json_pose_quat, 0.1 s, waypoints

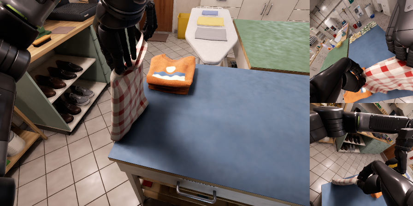R 371 171 1146, 0 0 -100, 71 71 0, 0, tips 16 43 123, 21 57 125, 4 55 125, -13 51 122, -27 53 109. L 538 172 1145, 0 0 -100, -22 98 0, 0, tips 16 -41 123, 21 -56 125, 4 -57 125, -13 -52 122, -28 -54 109. Base. Head 14 40. Camera 126 23 1318, 67 19 -72, 25 -97 -2
{"right": {"position": [0.371, 0.171, 1.146], "rotation": [0.001, 0.382, 0.924, -0.001], "gripper": 0.000, "thumb": [0.016, 0.043, 0.123], "index": [0.021, 0.057, 0.125], "middle": [0.004, 0.055, 0.125], "ring": [-0.013, 0.051, 0.122], "little": [-0.027, 0.053, 0.109]}, "left": {"position": [0.538, 0.172, 1.145], "rotation": [0.002, 0.109, -0.994, 0.002], "gripper": 0.000, "thumb": [0.016, -0.041, 0.123], "index": [0.021, -0.056, 0.125], "middle": [0.004, -0.057, 0.125], "ring": [-0.013, -0.052, 0.122], "little": [-0.028, -0.054, 0.109]}, "base": [0.000, 0.000, 0.000], "head": [0.249, 0.700]}

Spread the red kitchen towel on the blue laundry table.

{"right": {"position": [0.371, 0.139, 1.118], "rotation": [0.001, 0.380, 0.925, 0.001], "thumb": [0.016, 0.050, 0.120], "index": [0.021, 0.049, 0.122], "middle": [0.004, 0.054, 0.123], "little": [-0.027, 0.054, 0.109]}, "left": {"position": [0.538, 0.139, 1.117], "gripper": 0.001, "thumb": [0.016, -0.048, 0.120], "index": [0.020, -0.051, 0.123], "middle": [0.004, -0.055, 0.124], "ring": [-0.013, -0.053, 0.122], "little": [-0.028, -0.055, 0.109]}, "head": [0.245, 0.702]}
